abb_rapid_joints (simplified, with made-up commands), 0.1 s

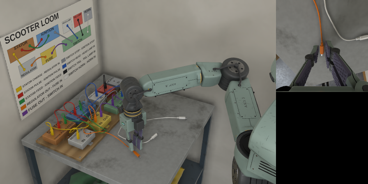R joints 57 110 -86 112 -68 87 70, 664 17 42, -4 1 -100, -25 -97 0, 17. Torso joints 579. Base. Camera 67 708 892, 53 -64 -56, -77 -64 -1
MoveAbsJ [56.7,109.8,-86.2,112.2,-68.3,86.7,69.9], v10, fine, tool0;
g_MoveTo 17.3;
Set_torso [579.0];
Set_base [0.0,0.0,0.0];

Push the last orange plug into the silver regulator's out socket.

MoveAbsJ [56.4,109.0,-87.4,112.4,-69.5,85.9,69.6], v60, fine, tool0;
Set_base [-0.1,0.0,0.0];
